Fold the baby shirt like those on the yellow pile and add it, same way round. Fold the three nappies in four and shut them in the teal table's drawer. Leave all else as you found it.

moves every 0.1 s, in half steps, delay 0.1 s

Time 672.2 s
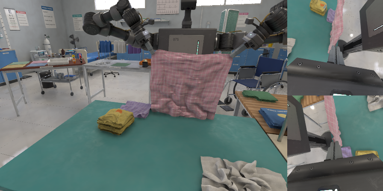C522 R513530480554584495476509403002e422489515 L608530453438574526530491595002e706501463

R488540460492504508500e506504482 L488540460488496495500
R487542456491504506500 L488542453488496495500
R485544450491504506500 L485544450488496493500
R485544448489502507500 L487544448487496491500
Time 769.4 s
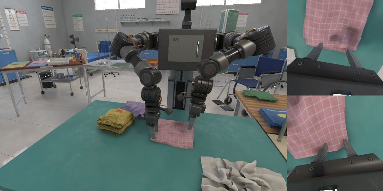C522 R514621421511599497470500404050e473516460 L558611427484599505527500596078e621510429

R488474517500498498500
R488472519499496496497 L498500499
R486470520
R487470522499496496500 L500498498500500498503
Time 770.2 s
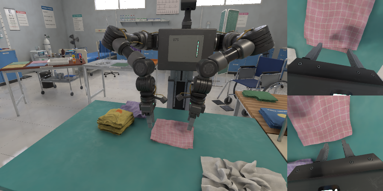C522 R509610428514599496474500403042e462508465 L557610426486599504527500596081e620509430

R490474519e481474515 L500500498500498498500
R492476517500498498500
R493480512500498498500
R492486510500498498497
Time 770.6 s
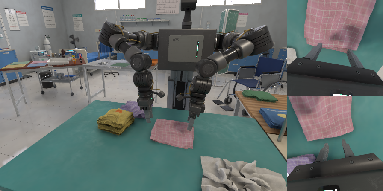C522 R508605431516599496476500403042e458503468 L557610426487599504527500596081e619509430

R495492505
hold
hold
hold
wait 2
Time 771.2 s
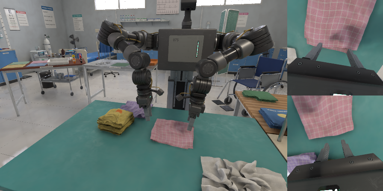C522 R507604432517598496477500403039e456502469 L557610426487599504527500596081e619509430

L497510503499500496500
L495522503498500490500
L493534506497500486500
L493534504495500487500
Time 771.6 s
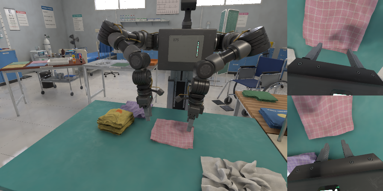C522 R507604432517599496477500403039e456502469 L557613426490599503527499596081e616510430

L495532505
L497528505499500494500e476514504
L500526502e483512504
L499522502
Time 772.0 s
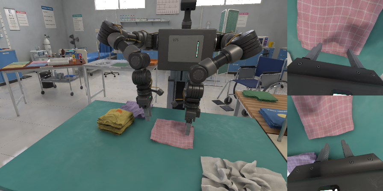C522 R507604432517598496476500403039e456502469 L556619427496600502526500596081e610514431

L499518502
L499512502
L500508500498500499500
hold
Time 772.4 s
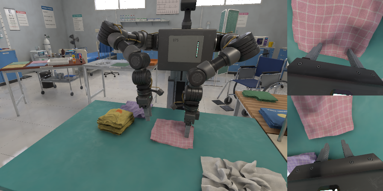C522 R507604432517598496477500403039e456502469 L556622427496600502527499596081e608516432

L500500500500500500497
hold
hold
hold
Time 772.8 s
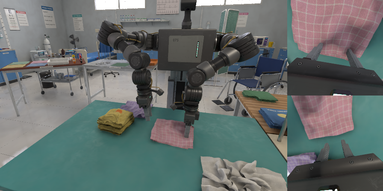C522 R507604432517598496476500403039e456502469 L556622427496600501527499596078e608516432

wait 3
L500500500500500500503
L500502500
hold
L500504500500500500497
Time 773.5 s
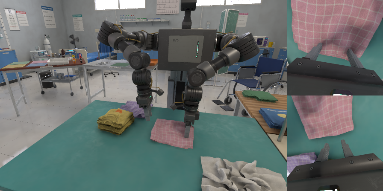C522 R507604432517598496477500403039e456502469 L556622427496600502526499596081e608516432

hold
L502504501
L507502504
L515502511
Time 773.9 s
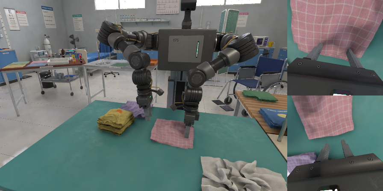C522 R507604432517598496477500403039e456502469 L556623427496600501526500596078e608517432

L524502514
L532502521
L539502525500500500503
L545502530
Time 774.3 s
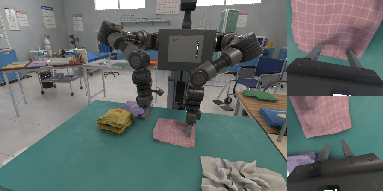C522 R507604432517598496477500403039e456502470 L559623430496600501527500596078e611516431

L549502531
L553504532
L555504531
L557504531
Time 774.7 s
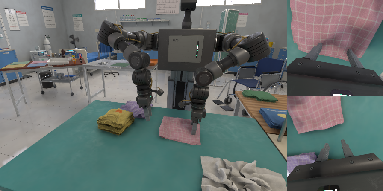C522 R507604432517598496477500403039e456502470 L568623435496600501527500596081e619516429

L555504529
L555504529
L556504527
L562504526
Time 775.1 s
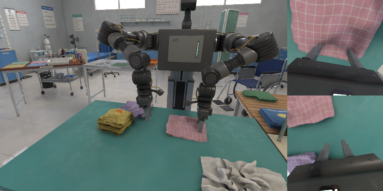C522 R507604432517598496477500403039e456502470 L577623440496600501527500596081e627516428

L566504525
L570504526
L575504527
L575504527
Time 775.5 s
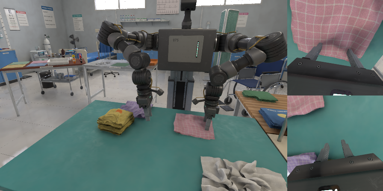C522 R507604432517598496477500403039e456502470 L589623445496600501527500596081e637516428

L572504525
L567504522
L561504520
L551504516
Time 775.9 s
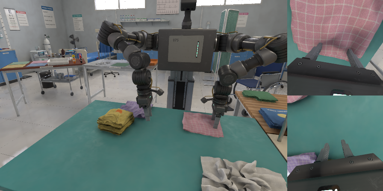C522 R507604432517598496477500403039e456502470 L602623449496600501527500596081e650516430

L538504513
L527504508
hold
hold
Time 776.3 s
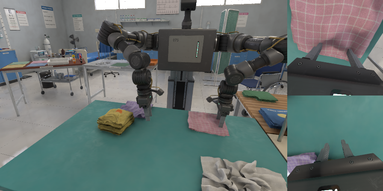C522 R507604432517598496476500403039e456502470 L609623451496600501527500596081e657517431

L502504501
hold
L504504501
L513504501
L523504500
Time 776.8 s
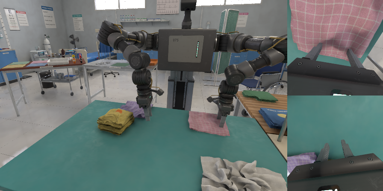C522 R507604432517598496476500403039e456502469 L610623451496600501527500596081e658517431

L535504499
L543504499
L549504500
L553504499
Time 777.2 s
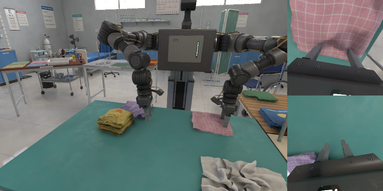C522 R507604432517598496477500403039e456502469 L616623451496600501527500596081e664517433

L555504496
L554504495
L556504494
L556504492
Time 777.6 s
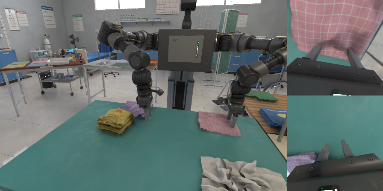C522 R507604432517598496477500403039e456502470 L625623450496600501527500596081e675517438

L560504491
L561504489
L563504488
L565504488
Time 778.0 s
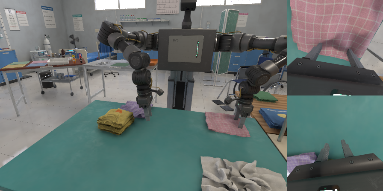C522 R507604432517598496477500403039e456502470 L636623449496600501527500596081e686516444

L563504488
L561504489
L553504489
L549504490
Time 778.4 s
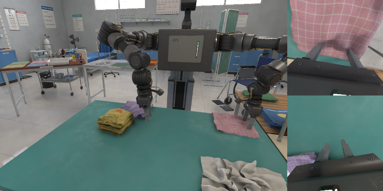C522 R507604432517598496477500403039e456502470 L647623446496600501527500596081e697516452

L537504493
L530504495
hold
L508504498
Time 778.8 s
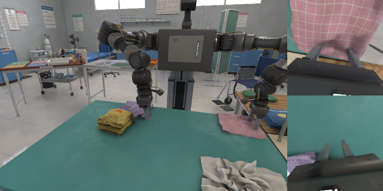C522 R507604432517598496476500403039e456502470 L653623445496600501527500596081e702516457

hold
hold
R504498499498498500500 L502494500
R506496499 L502484500
R508494498498496500500e500498500 L498470500500500502497e517498518
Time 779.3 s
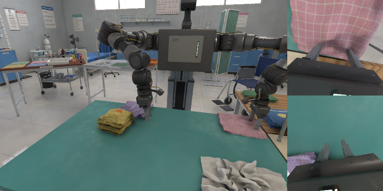C522 R507604432517598495477499403039e456502469 L654622445496600501527500596081e703516458

R507494496498496500500e505494497 L496460501501500504500e521502528
R509494496496494501500 L496456501501500504500e523504525
R513492495494494501500 L494456501501500504500e515498519
R513492495494492501500 L488462503501500504500e509496512
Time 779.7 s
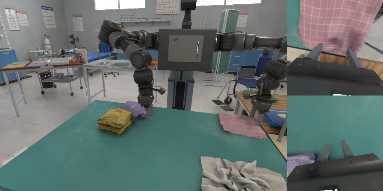C522 R509603431516598494480497402039e457501469 L653615445494600502527500596078e706515462

R513490495494492500500 L480464503501500504494
R513488493494492500500 L466466504501502504500
R515488492494492500497 L454464505501502506492
R517490494494490501500 L442466508
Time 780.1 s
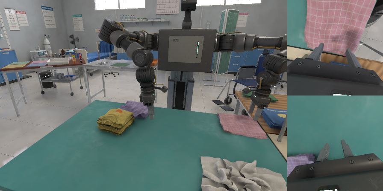C522 R511601430517598491485493401039e458500469 L649608446492600502527500596065e707514463

R519490493494490501500 L435468510501502506492
R518488491494490501500 L428470510501504504500
R516488492494490501500 L426472508501504506495
R515488492494490501500 L428476508e445478452
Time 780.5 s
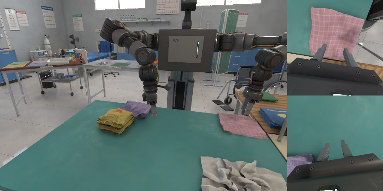C522 R515599429516598488491490401036e460499468 L637602447489599503529501596051e701511456

R515490494494490501500 L429478505501502504495
R517490494494492501500 L430482501501504504500
R517490494494492501500 L429484495499504504496
R515488492494492501500 L423484489499504504500
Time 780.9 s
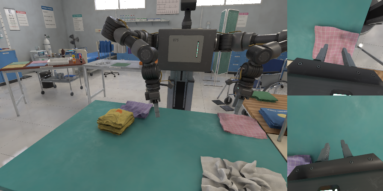C522 R518597427516598486497486401036e462497467 L623598448486599504531501595042e690507448

R513490493494492501500 L417484482497502505496
R513492495494492501500 L414486476495502505500
R511492495496494501497 L415488474493504504500e420486462
R512492497496494501500 L421490473493504504500e428484469
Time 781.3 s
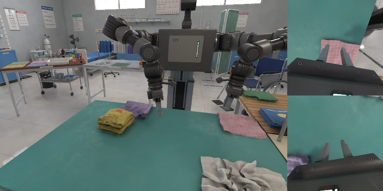C522 R520595426516597483503482402036e464496466 L608596444484599502532504595038e678505440

R509494496 L430490474495504503496
R506498499498496500500 L443494479497502503500
R505496497 L459494484497502503500
R502498500498498500500 L477498491
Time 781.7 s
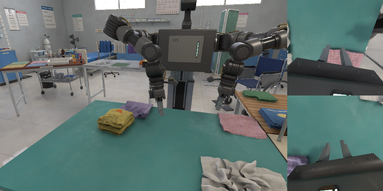C522 R522594425516597482506481402033e465495466 L595594440482598499534507594034e665503435

R502498500 L491498496
hold
hold
R500504500 L500504500
R500518500e500514500 L500518500e500516500
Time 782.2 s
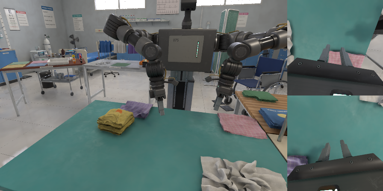C522 R522594425516597481506480402033e465495466 L593594439481598498534508594034e663503434

R500536500e500532500 L500536500e500536500
R500552500e500548500 L502552500e500552500
R500556500e500554500 L502556500e500556500
R500552500e500552500 L500552500e500552500
